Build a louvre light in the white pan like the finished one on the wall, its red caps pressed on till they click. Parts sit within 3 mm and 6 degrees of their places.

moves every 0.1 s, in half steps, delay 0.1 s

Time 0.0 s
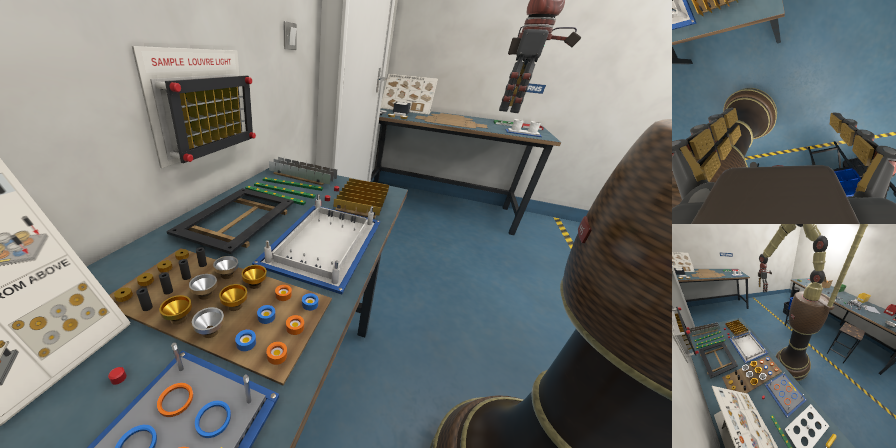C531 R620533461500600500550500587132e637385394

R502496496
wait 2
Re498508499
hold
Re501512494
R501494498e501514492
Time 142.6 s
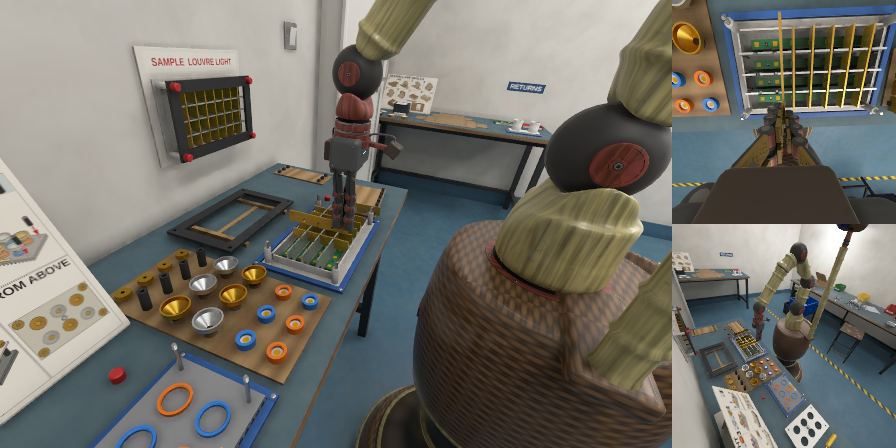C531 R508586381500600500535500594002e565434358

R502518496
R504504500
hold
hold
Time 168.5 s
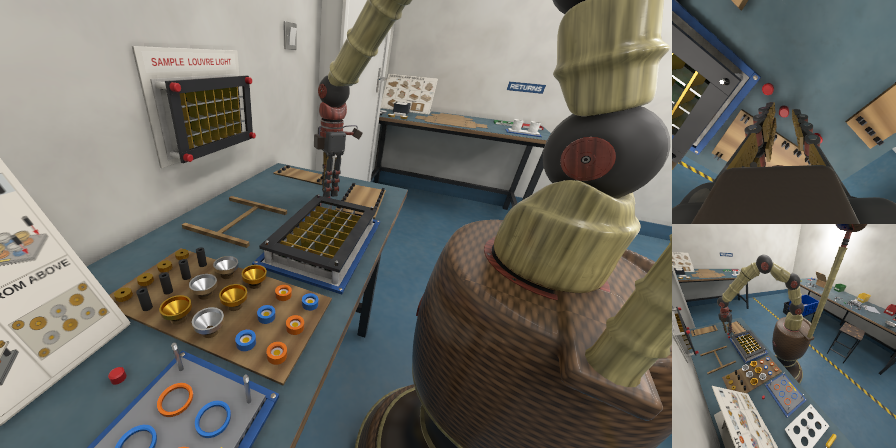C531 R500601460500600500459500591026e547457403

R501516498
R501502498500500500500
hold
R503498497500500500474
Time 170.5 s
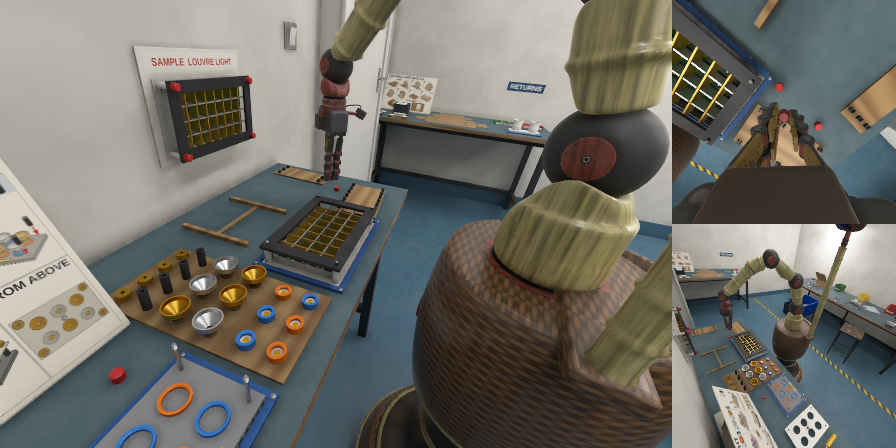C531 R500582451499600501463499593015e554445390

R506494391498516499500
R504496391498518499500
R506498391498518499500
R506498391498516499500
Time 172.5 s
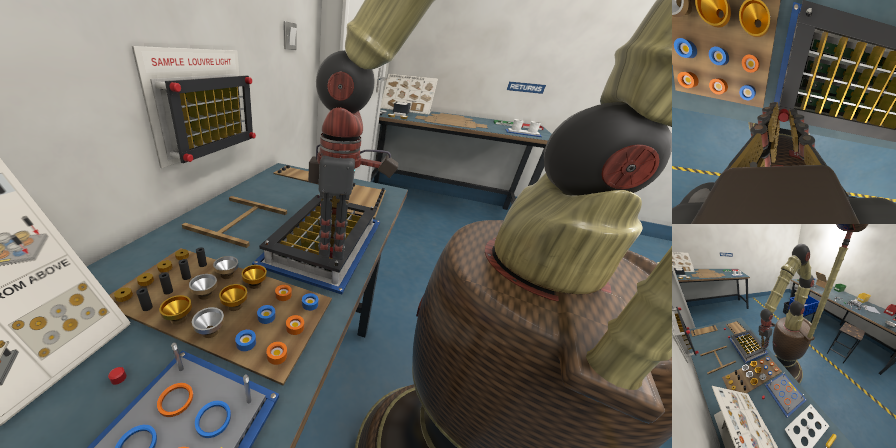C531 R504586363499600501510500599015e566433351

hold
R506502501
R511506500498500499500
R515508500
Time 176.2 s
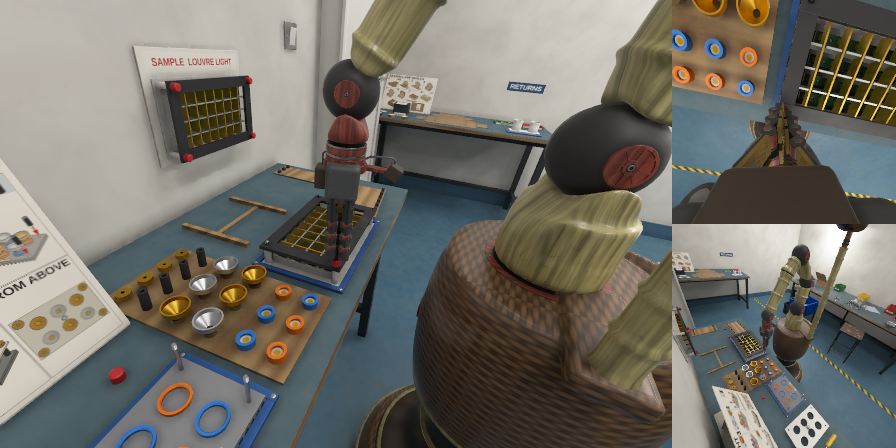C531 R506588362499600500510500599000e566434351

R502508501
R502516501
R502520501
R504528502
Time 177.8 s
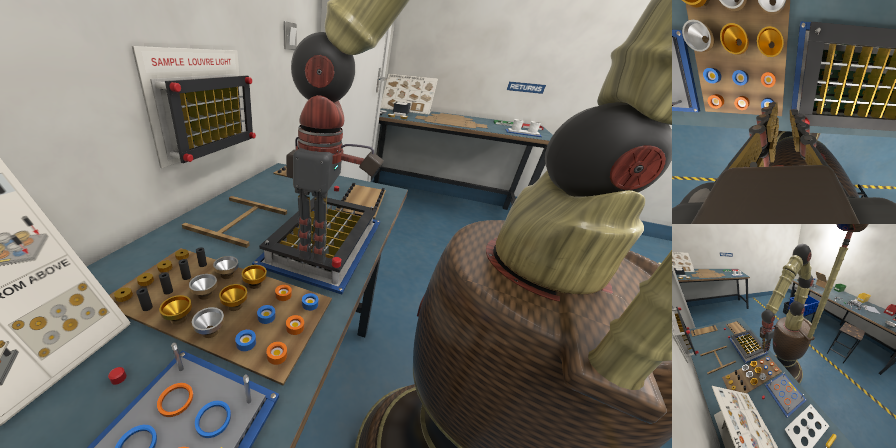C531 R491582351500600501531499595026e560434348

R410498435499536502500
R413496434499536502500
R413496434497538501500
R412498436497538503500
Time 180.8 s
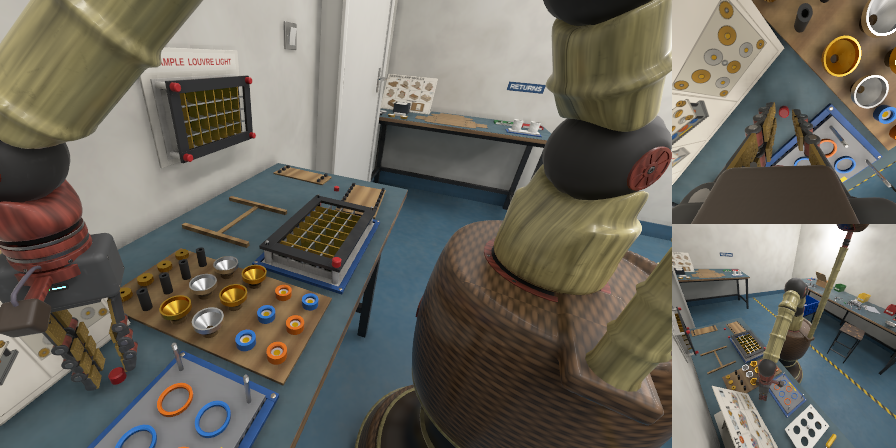C531 R433601308500600501591500541026e512466327

R504514502
R502504501
hold
hold
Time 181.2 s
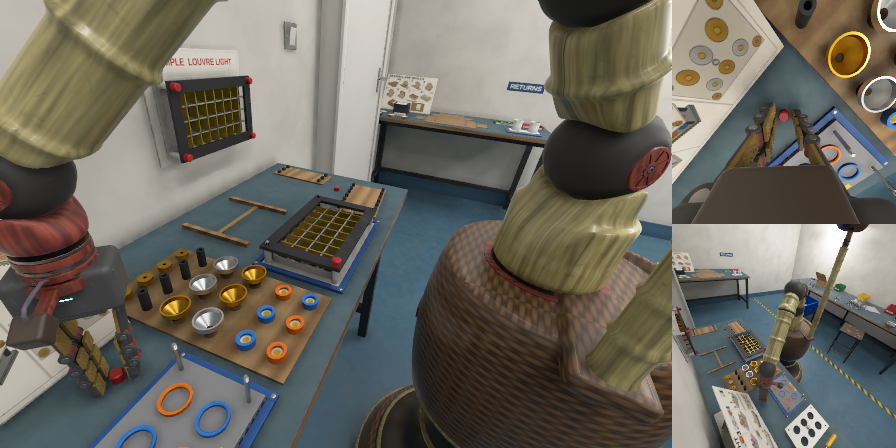C531 R433604308500600501591500541026e512467327

R504496500497500501474
hold
R502496501500500500500
hold
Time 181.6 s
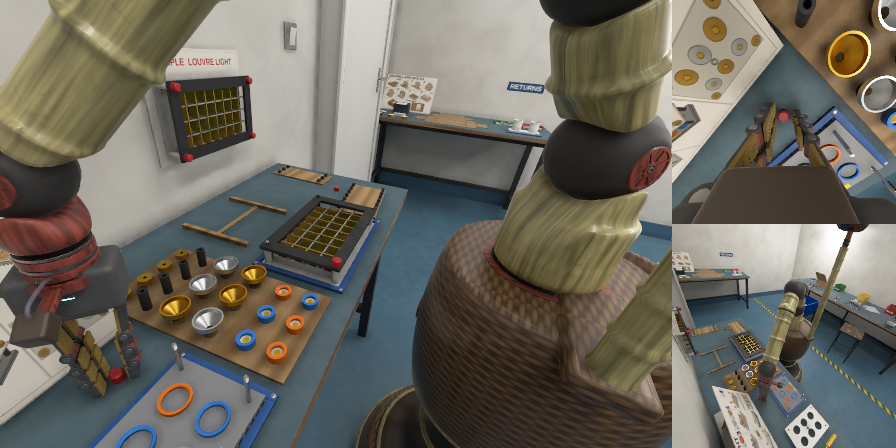C531 R433604308499600500591501541020e512467327

hold
hold
hold
hold
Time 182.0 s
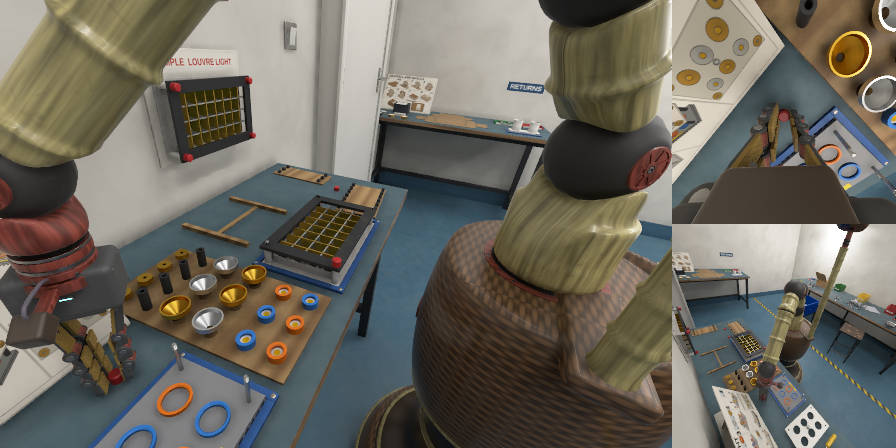C531 R433604308499600500591500541016e512467327

R504494502
R504482502
R502466501
R502440501
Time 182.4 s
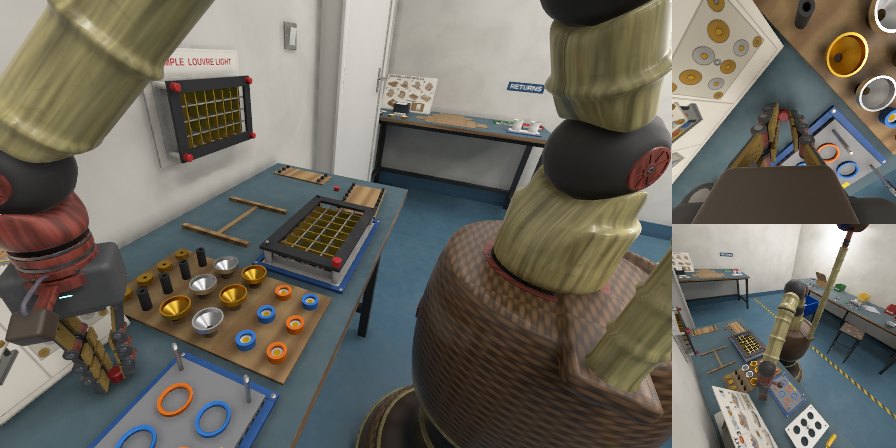C531 R433601308499600500591501541015e513465327

R505420504
R515412526
R528420551
R541446577
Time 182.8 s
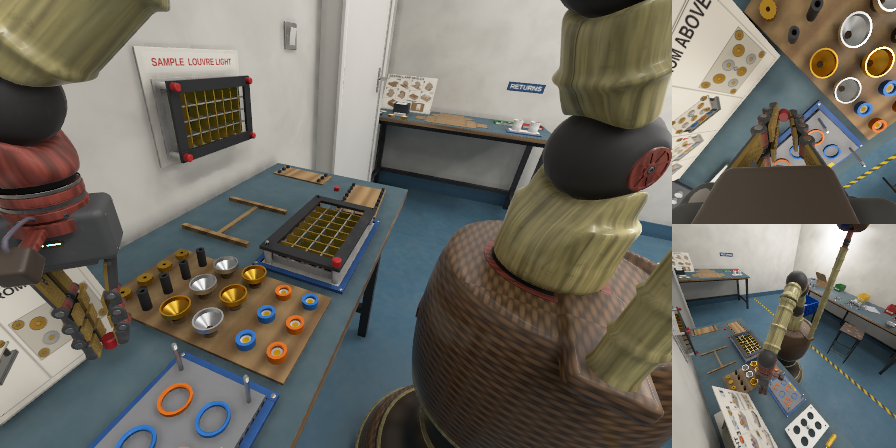C531 R435584313499600500591501541015e521455331

R552476592
R555496600
R555498600
R555498600
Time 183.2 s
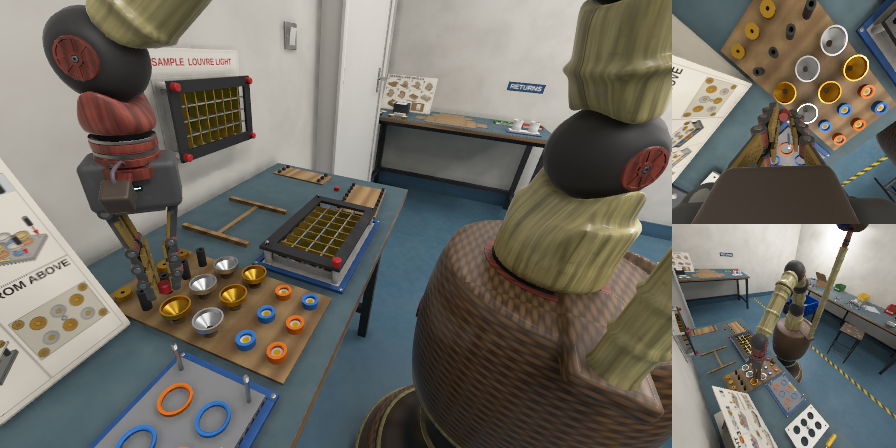C531 R446582334499600499591501541015e529448341

R555496600
R555496600
R555496600
R555498600
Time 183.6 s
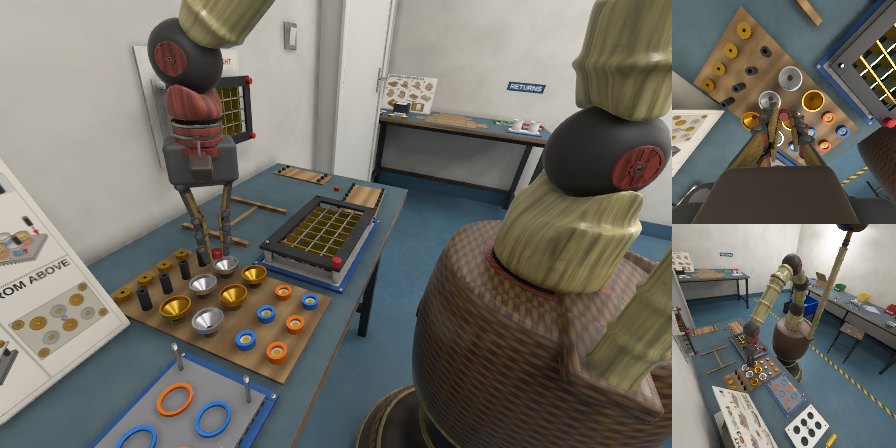C531 R457581356499600500591501541015e537443350

R554498597
R549500593
R545506583
R531518555
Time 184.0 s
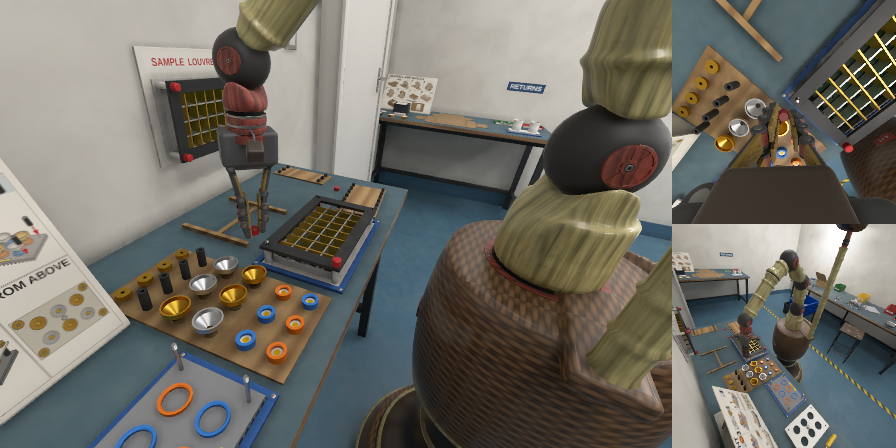C531 R468582375499600499591501541015e543441358

R515526526
R504518506
hold
hold
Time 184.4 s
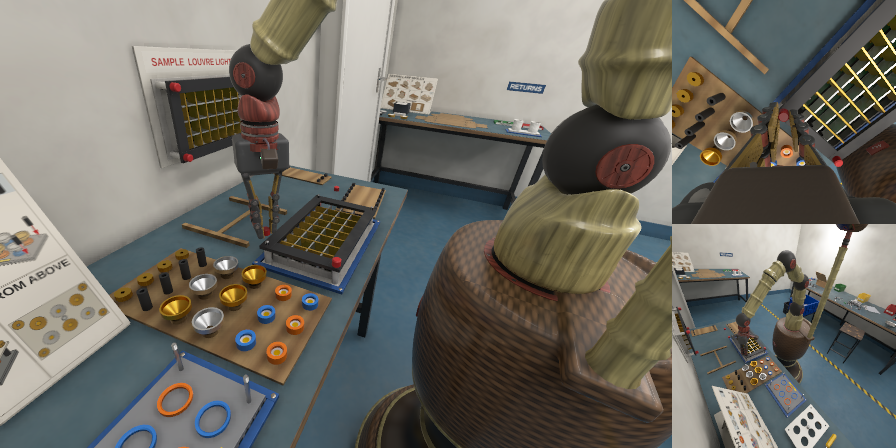C531 R469586378500600501591500541015e541443360

R504496502
hold
R503502497
R506506492498502499500
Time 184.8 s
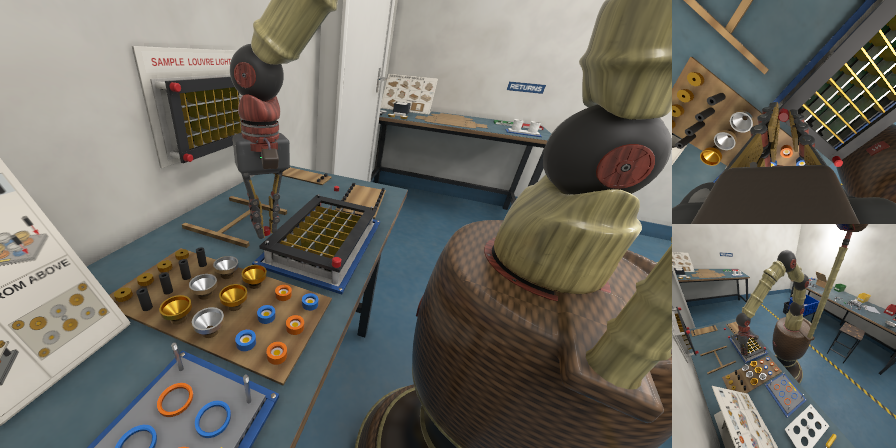C531 R469587378499600500591500541015e541443360

R508508491
R508506492
R505508493499500502500
R503510497
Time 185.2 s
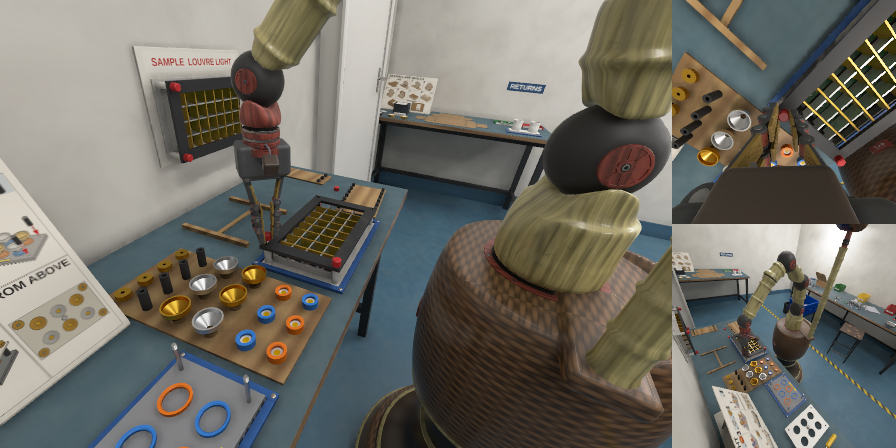C531 R470589377499600500591501541015e540443360

R504512500
R504510502
hold
hold
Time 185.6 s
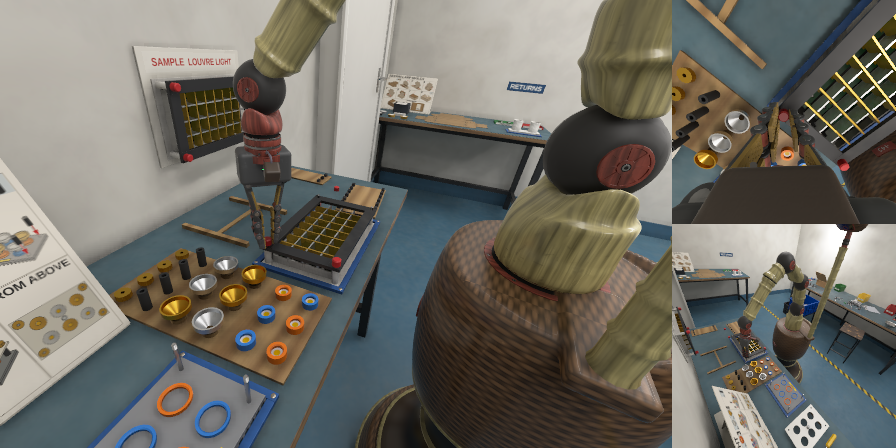C531 R470591376499600499591501541015e539444360

hold
hold
R502498501500500500510
R502498501500500500507
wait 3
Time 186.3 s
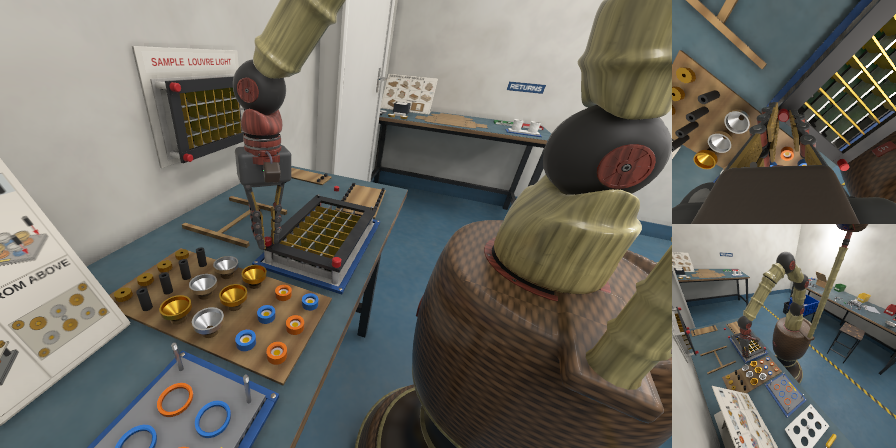C531 R470591377499600499591501541024e539445360

hold
hold
R502490501
R502486501
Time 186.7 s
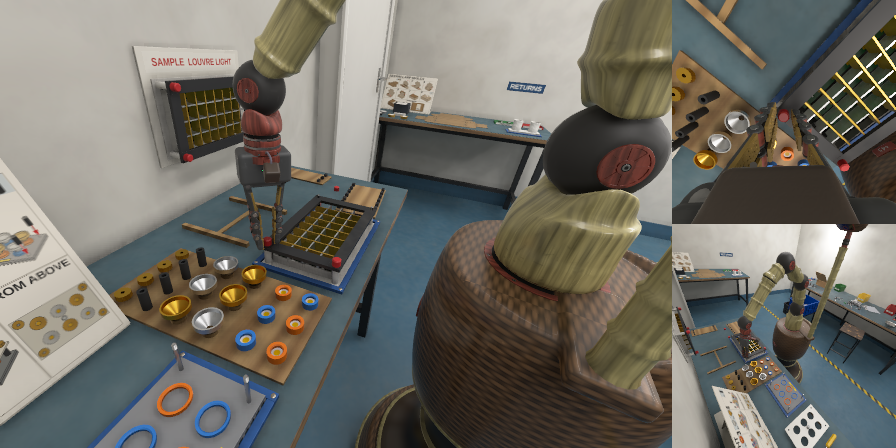C531 R470591376499600500591501541023e539444360

R502482501
R504484502
R502488501
hold
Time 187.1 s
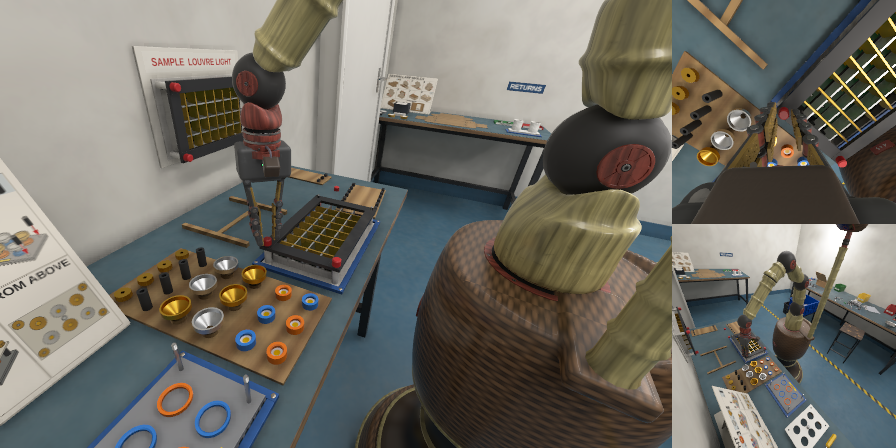C531 R470589377499600500591501541023e541443360

hold
R502496501500500500477
hold
hold
hold
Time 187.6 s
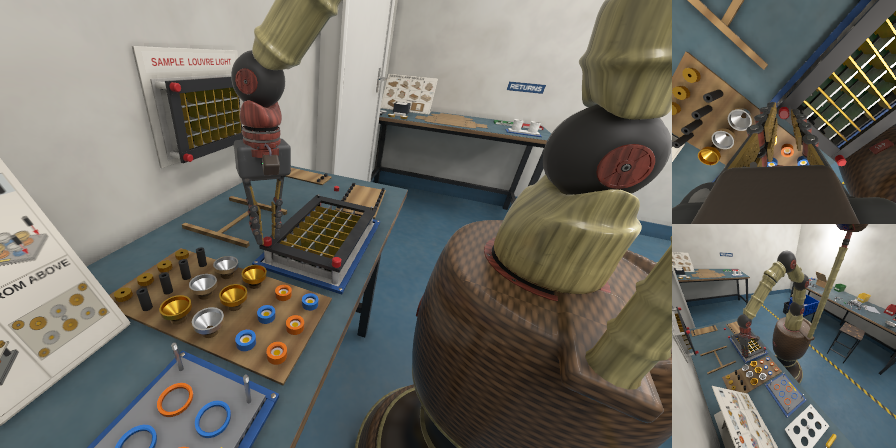C531 R470588377499600500591501541023e541443360

hold
hold
hold
hold
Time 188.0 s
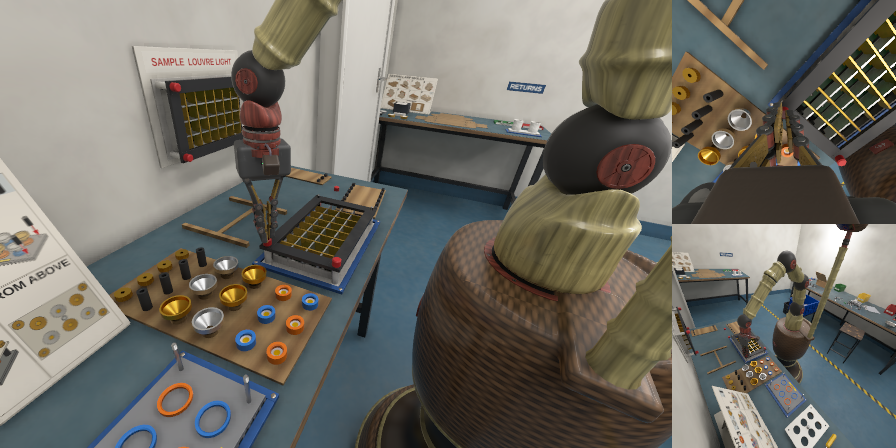C531 R470588377499600500591501541000e541443360

R504498500
R504508500
R502516501
R502520501
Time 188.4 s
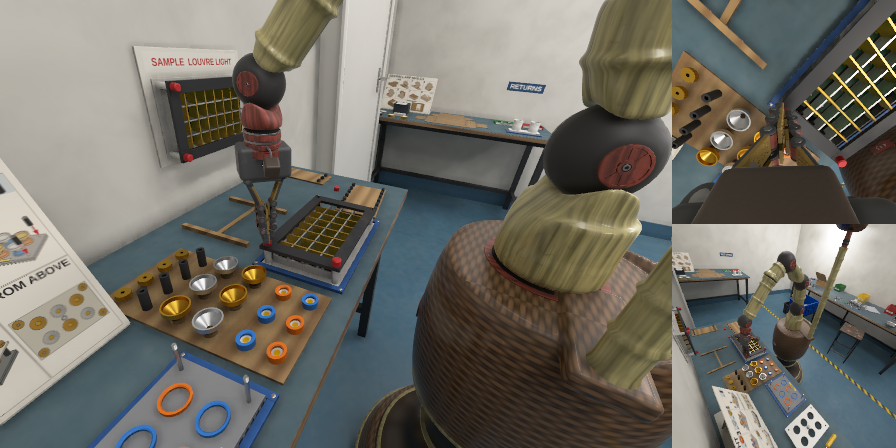C531 R470590376499600500591501541000e540444360

R502526501
hold
hold
R502512501
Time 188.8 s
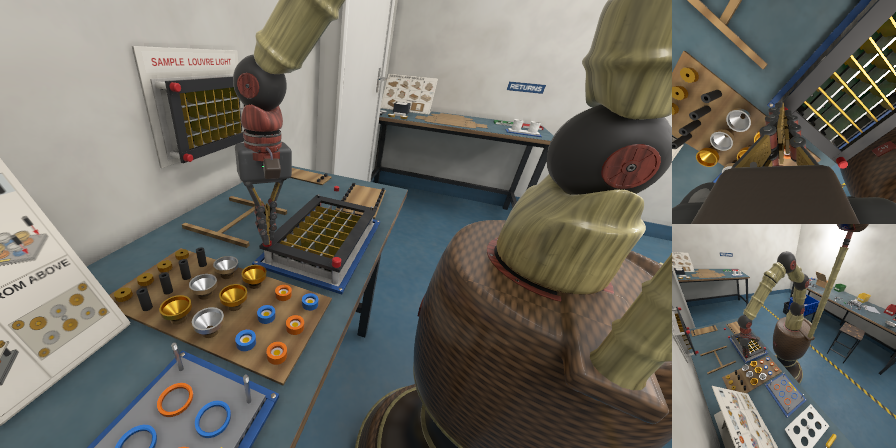C531 R470590376499600500591501540000e539444360

R503496503500500500520
R506468511502502501500
R510446526502508501500
R523452558500518500500
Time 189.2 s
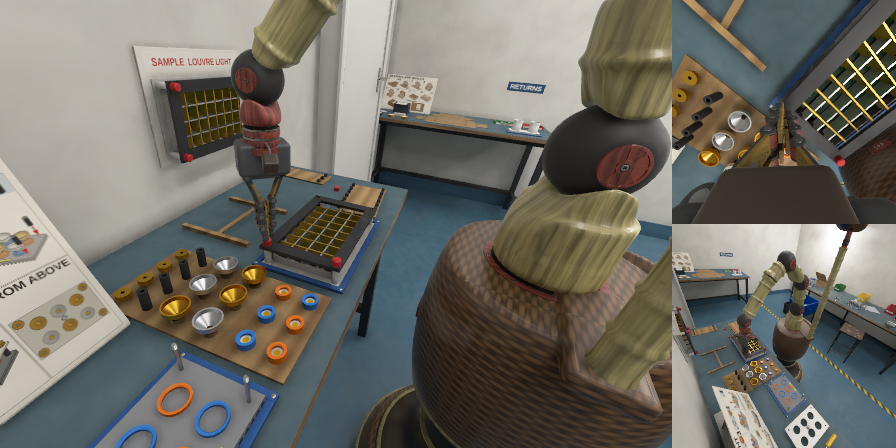C531 R471584379499600500592500538000e543441360

R533478589500526500500
R535494605500532500500
R534498607500532500500
R534498607502532501500
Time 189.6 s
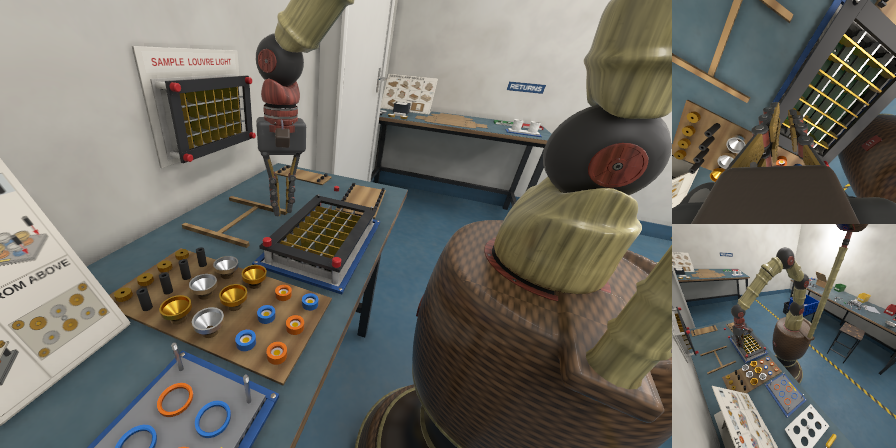C531 R477582400499600499598501517022e547441368

R535498605503532499500
R535496605503532499500
R534498607503532499500
R536498607503532499500
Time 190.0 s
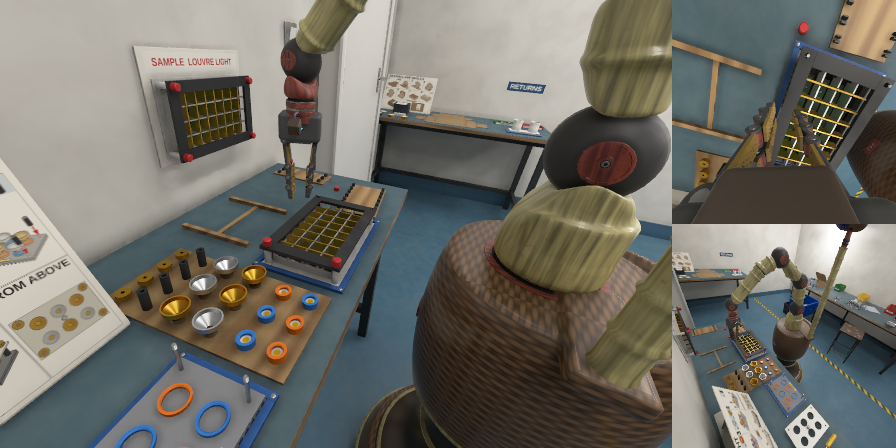C531 R484582422499600500600501494026e549442378

R534500607503532499500
R533504604502532501500
R534516598500530500500
R526542575503522499500
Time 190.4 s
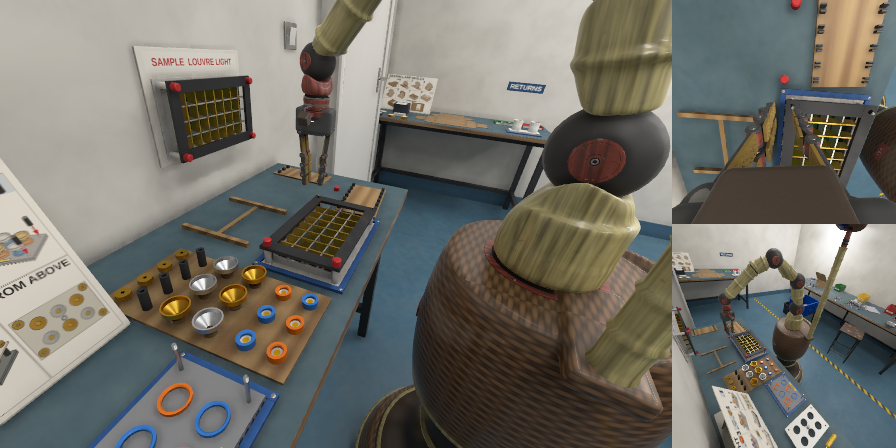C531 R491584444499600499596500471026e549446389

R514564548503514499500
R506560520
R503540503
R502518496
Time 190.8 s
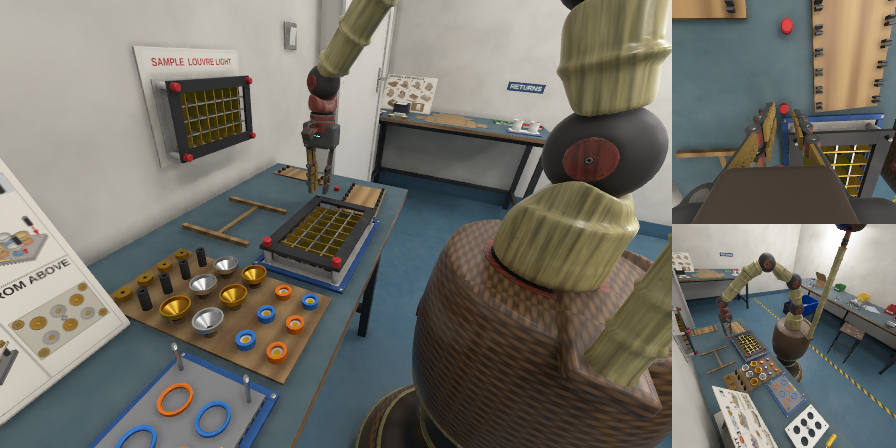C531 R493596451500600500594500465026e546453397

hold
hold
hold
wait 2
R499496497
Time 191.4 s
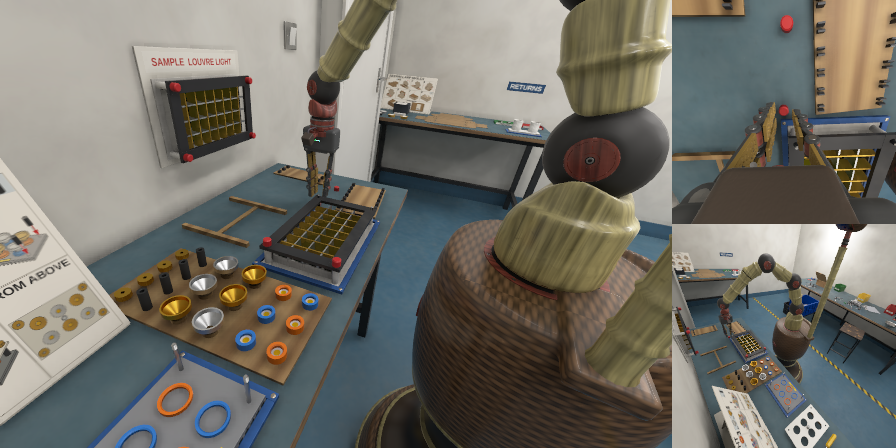C531 R493597451500600500594500465026e545454397

hold
hold
R501498498
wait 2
R502504496
R502512496
